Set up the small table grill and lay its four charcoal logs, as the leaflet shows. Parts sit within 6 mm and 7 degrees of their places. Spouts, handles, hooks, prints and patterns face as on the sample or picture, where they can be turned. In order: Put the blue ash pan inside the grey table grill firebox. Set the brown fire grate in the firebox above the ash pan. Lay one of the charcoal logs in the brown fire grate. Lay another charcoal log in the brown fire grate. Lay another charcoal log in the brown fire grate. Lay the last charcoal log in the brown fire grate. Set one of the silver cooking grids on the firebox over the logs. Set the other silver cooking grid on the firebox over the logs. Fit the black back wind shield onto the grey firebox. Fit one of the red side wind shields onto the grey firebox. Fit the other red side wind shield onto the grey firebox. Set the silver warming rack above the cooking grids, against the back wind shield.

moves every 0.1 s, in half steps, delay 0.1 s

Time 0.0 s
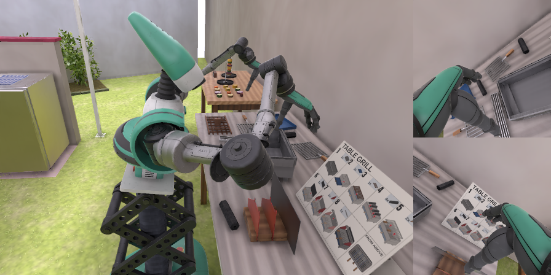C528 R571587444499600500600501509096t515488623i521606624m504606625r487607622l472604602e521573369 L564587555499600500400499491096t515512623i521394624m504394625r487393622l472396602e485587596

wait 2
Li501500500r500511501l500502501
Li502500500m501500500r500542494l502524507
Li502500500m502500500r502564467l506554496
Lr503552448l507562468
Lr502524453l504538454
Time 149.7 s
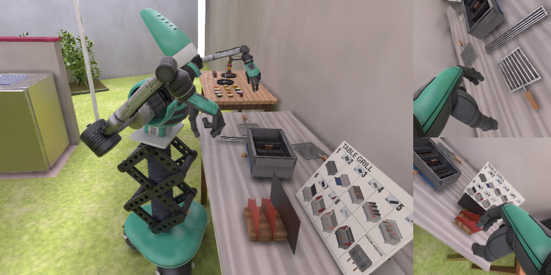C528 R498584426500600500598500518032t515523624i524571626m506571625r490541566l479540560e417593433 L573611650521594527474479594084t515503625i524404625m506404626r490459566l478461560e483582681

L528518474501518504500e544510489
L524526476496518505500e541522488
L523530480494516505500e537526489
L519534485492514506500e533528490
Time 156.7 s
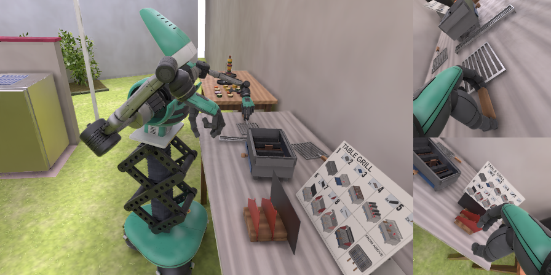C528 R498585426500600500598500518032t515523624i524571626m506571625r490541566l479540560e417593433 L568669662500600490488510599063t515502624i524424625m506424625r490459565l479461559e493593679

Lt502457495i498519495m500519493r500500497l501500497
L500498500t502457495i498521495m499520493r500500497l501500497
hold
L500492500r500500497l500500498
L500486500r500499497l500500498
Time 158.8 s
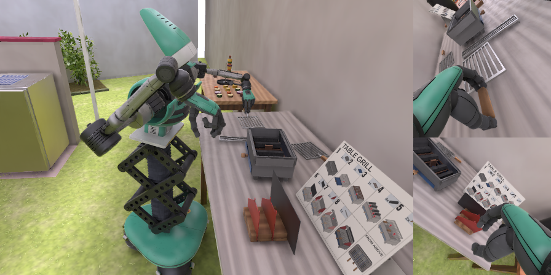C528 R498584426500600500598500518032t515523624i524571626m506571625r490541566l479540560e417593433 L568656662501600491488509599061t514500625i524425625m506424625r490457556l478458551e488593680

B498493521
B498490529
B498488536
B498487543
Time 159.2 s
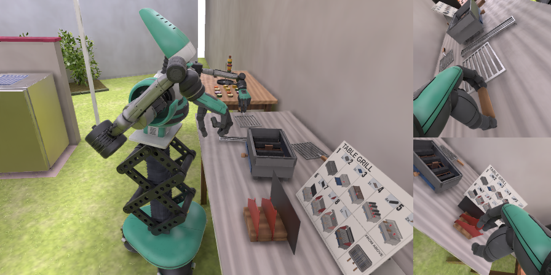C528 R505584427500600500597500524032t515523624i524571626m506571625r490541566l479540560e423593429 L560657667501600491482509598061t514500625i524425625m506424625r490457556l478458551e480593680

B497485549
B497482555
B497480560
R498500497 B497479565
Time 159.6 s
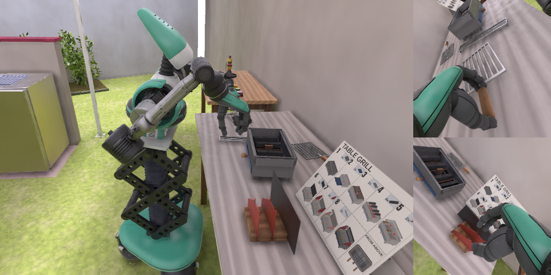C528 R521584431500600500593500537032t515523624i524571626m506571625r490541566l479540560e440593421 L540657676502600491468509594061t514500625i524425625m506424625r490457556l478458551e459593677

B497478570
B497476574
B496475577
B496475580
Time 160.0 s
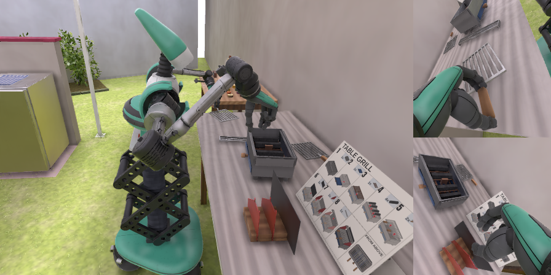C528 R542584440500600500583500556032t515523624i524571626m506571625r490541566l479540560e465593414 L510656684504600492449509585061t514500625i524425625m506424625r490457556l478458551e431593669

B496474582
B497473583
B496473584
B496473584
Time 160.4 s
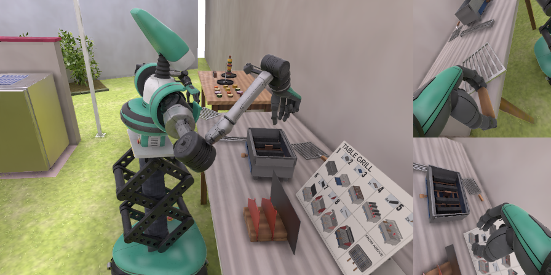C528 R564584457500600500567500574032t515523624i524571626m506571625r490541566l479540560e495593413 L473656686506600493430509570061t514500625i524425625m506424625r490457556l478458551e400593651

B496473584
B497473582
B497474580
B497475577
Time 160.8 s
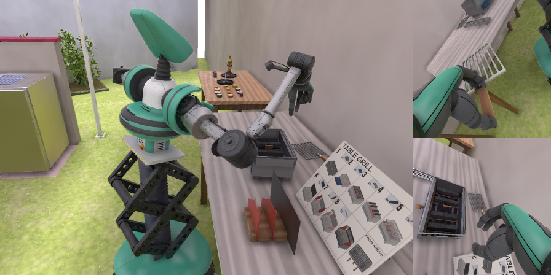C528 R581584479500600500546500589032t515523624i524571626m506571625r490541566l479540560e526593419 L437656678508600495414509551061t514500625i524425625m506424625r490457556l478458551e374593626

B496476575
B496478571
L499496498 B497479566
B497481561
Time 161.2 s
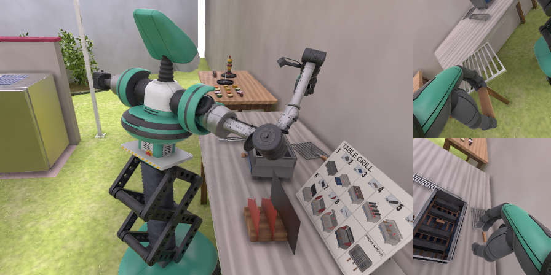C528 R592585502500600500525500597032t515523624i524571626m506571625r490541566l479540560e552593431 L406656663509600497405509530061t514500625i524425625m506424625r490457556l478458551e357593599

B497482555
B497484549
B498486543
B498488537
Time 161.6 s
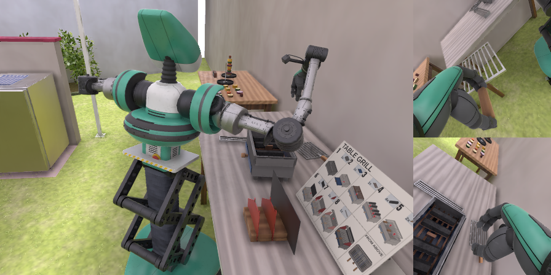C528 R597585521500600500508500600032t515523624i524571626m506571625r490541566l479540560e569593444 L386656648509600498401509513061t514500625i524425625m506424625r490457556l478458551e349593576

B498490530
B498493523
B499496515
B500498508
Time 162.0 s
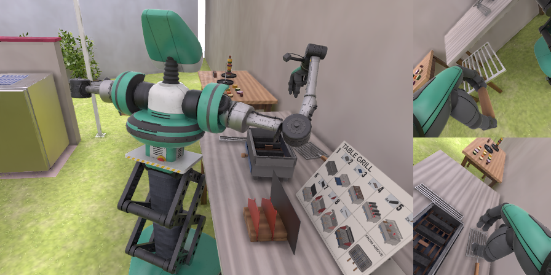C528 R598585531500600500499500600032t515523624i524571626m506571625r490541566l479540560e577593452 L376656638509600499401509504061t514500625i524425625m506424625r490457556l478458551e346593563

hold
Lt504457495m500519494
hold
hold
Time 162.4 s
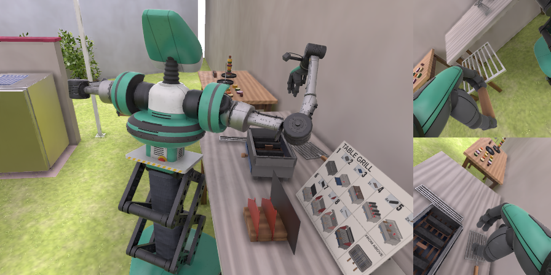C528 R598584533500600500497500600032t515523624i524571626m506571625r490541566l479540560e579593454 L375657637509600499400509503061t514500625i524425625m506424625r490457556l478458551e345593561

L505494496
L509494495
L517492489
L526488485
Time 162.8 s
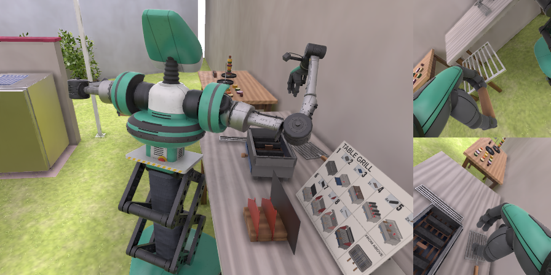C528 R598584533500600500497500600032t515523624i524571626m506571625r490541566l479540560e579593454 L376656636509600499400509503061t515500625i524425625m506424626r490457556l478458551e345593561

L537484476
L546482472
L556480467
L566476464
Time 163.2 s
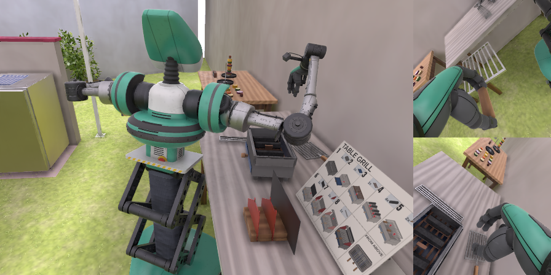C528 R598584533500600500497500600032t515523624i524571626m506571625r490541566l479540560e579593454 L383654632509600499400509503061t515500625i524425625m506424626r490457556l478458551e344595556

L572474459
L575474457e496510478
L577472456e497508482
L579472454500500497500e499506488
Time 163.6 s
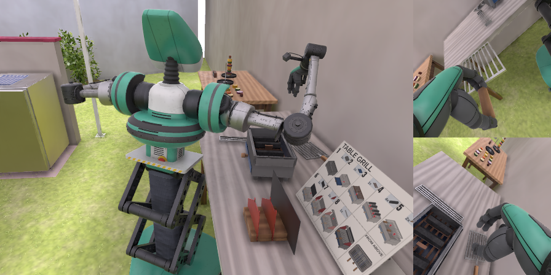C528 R598584533500600500497500600032t515523624i524571626m506571625r490541566l479540560e579593454 L398649624509600499400509503061t515500625i524425625m506424626r490457556l478458551e342596551

L579474454e499504493
L578472457e500502497
L578472457e502498506
L577472456e504494512
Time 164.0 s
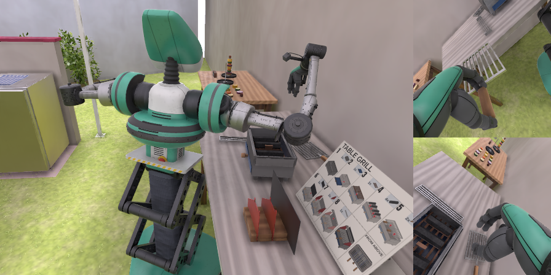C528 R598584533500600500497500600032t515523624i524571626m506571625r490541566l479540560e579593454 L415644614508600499400508503061t515500625i524424625m506424626r490457556l478458551e342597549

L577474456e505496516
L578472457e510492525
L577474456e509486531
L577472456500500497500e512484539
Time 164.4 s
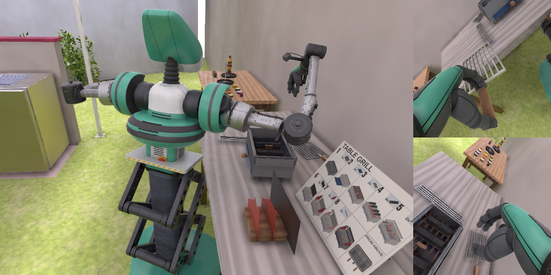C528 R598585533500600500497500600032t515523624i524571626m506571625r490541566l479540560e579593454 L432639605508600499400508503061t515500625i524424625m506424626r490457556l478458551e343595553

L579474454
L580472456
L578472457
L577472456e535468564
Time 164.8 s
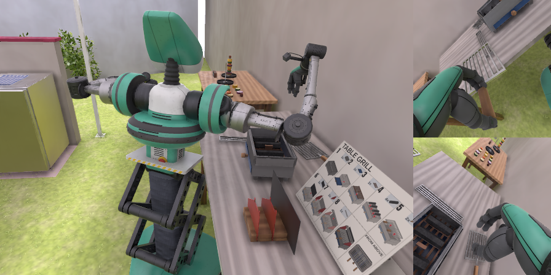C528 R598584533500600500497500600032t515523624i524571626m506571625r490541566l479540560e579594454 L449634595507600499400507503061t515500625i524424625m506424626r490457556l478458551e346591563

L577474456e541460569
L578474457499500496500e553456572
L578476457e564458569
L578474457e569454563
